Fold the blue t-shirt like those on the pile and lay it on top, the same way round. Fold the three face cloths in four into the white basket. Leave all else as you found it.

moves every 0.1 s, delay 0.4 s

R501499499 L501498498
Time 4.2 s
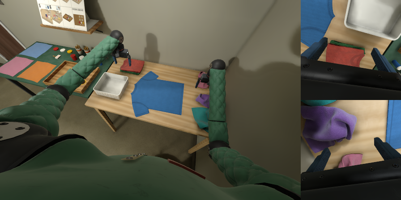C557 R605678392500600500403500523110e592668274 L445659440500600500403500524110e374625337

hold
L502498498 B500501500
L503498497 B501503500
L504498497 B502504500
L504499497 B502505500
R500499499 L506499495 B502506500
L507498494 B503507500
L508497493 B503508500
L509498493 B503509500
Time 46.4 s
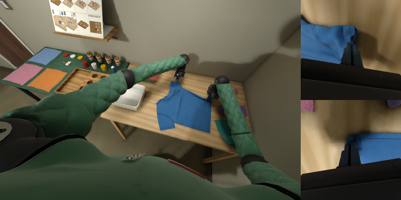C557 R619702381500600500494500400003e624661255 L557699424485596477551527582003e466618360

L498499500
hold
hold
hold
hold
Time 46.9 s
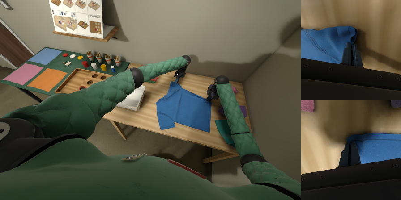C557 R618703381500600500494500400003e623661255 L558703426481595476560530574003e474616359

hold
R500499499
hold
hold
hold
L498497497500500500510
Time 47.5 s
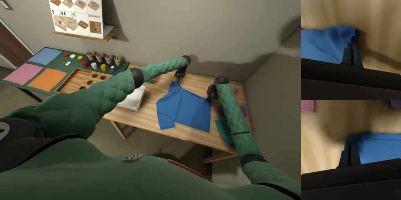C557 R619703381500600500494500400003e624661255 L558703427481595476560530574003e475616359

L496497496500500500518
L495497495
L496496495
L498497498
L501498501
L503496503
L503493504
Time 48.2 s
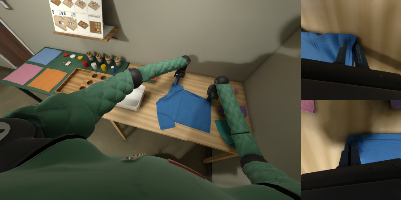C557 R619703381500600500494500400003e624661255 L557703425481595476560530574021e471617360

L503490505
L503486504501499500503
L498481499504495498500e493495505
L492477494507490495507e467502508
L488477492508487494500
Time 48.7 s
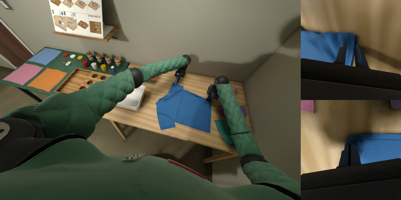C557 R619703381500600500494500400003e624661255 L558701427481595476559531574021e475614360

L488480490508487495500
L488485489508486496500
L488489489507486496500
L487493489504485498500
L485495488503484499503
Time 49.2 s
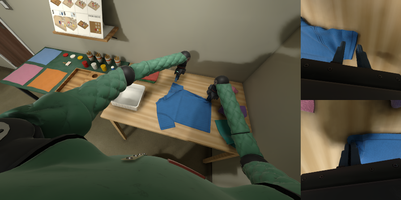C557 R619703381500600500494500400003e624661255 L556691426490598484549518585028e455617363

L484496488502484499500
L482496488502484500500
L483496487502484500500
L482497486502484500500
L480497486502484500500
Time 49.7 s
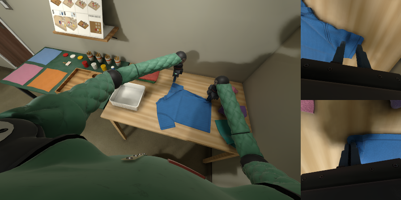C557 R619703381500600500494500400003e624661255 L549687420498600493522507597028e438623361

L480498486502484500500
L480498487502485499500e482507493
L482499488502487499500
L485499491502490500500
L490499492501493500500
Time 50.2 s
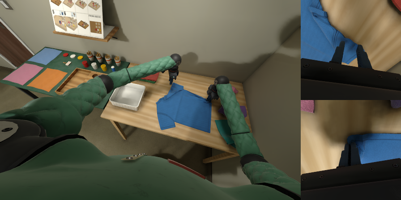C557 R619703381500600500494500400003e624661255 L540686413500600497492503600031e426628356

hold
L498499499
L499498499
hold
hold
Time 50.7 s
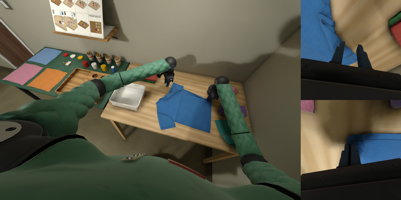C557 R620703382500600500494500400003e625661255 L533685408501600500472500596031e418631353

hold
L499499494500503500500
L498499487500506500500
L497500480500509500500
L497502476500512500497
L497504475500515500500
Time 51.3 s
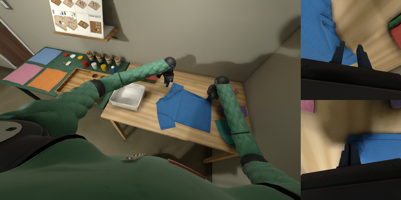C557 R620703382500600500494500400003e624661255 L532685407501600500474500597031e417631353

L497506476500515500500
L497508476500515500500
L498509477500516500500
L498509480500516500500
L498510482499515500500
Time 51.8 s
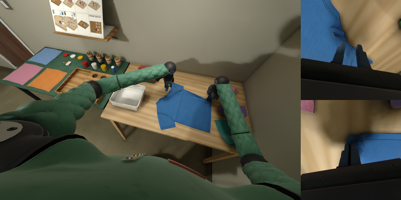C557 R620703382500600500494500400003e624661255 L531688395500600501497499600028e412632351

L498512484499514500500
L499512487500513500500
L500510491500510500500
L500507494500507500500
L499503497
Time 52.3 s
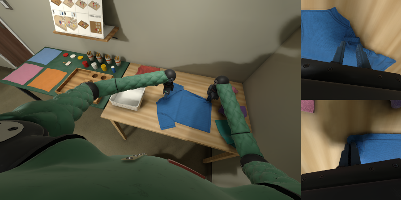C557 R620703382500600500494500400003e624661255 L531694385500600500526500596028e409633349

L499500498
L499499499
hold
L499499499500500500497
L498504499
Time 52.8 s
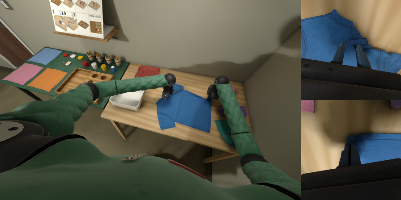C557 R620703382500600500494500400003e624661255 L531698382500600500537500593028e409633349

L497510500
L498511500
L499509499
L499506499
L499503499500500500497
L499500500
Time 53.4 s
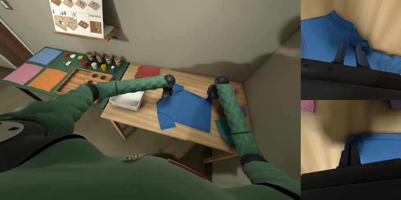C557 R620703382500600500494500400003e624661255 L530702383500600500537500593025e409634348

L499499501
L500499501500500499496
L500499501500500499492
hold
L500499500500500500495
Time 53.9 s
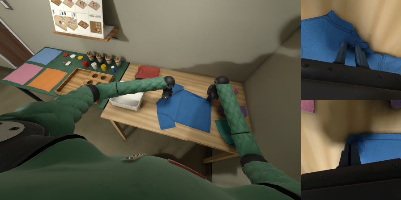C557 R620703382500600500494500400003e624661256 L530704383500600500537500593022e410635348

L500499501
L500499501500500500497
L499499501
L499499501501500500506
hold
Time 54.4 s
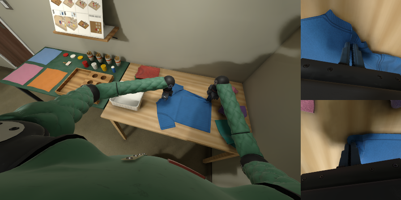C557 R620703382500600500494500400003e624661256 L531704384500600500537500593007e410635348

L499498499500500500495
L499498499
hold
hold
hold
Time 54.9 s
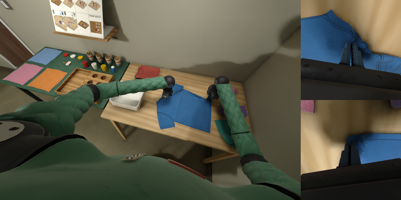C557 R620703382500600500494500400003e624661256 L531704384500600500537500593006e410635348

hold
L497494501500497500500
L496489503500493500500
L494485505500490500500
L493483506500487500500
L493486508499485500500e500498502
L492491508497484500500
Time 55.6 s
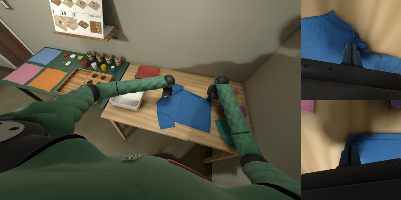C557 R620703382500600500494500400003e624661255 L530702385500600500532500595001e410634348

L492494510496484500500
L492496509495485499500
L493497509495485499500
L492497510495484500500
L493497510494484500500
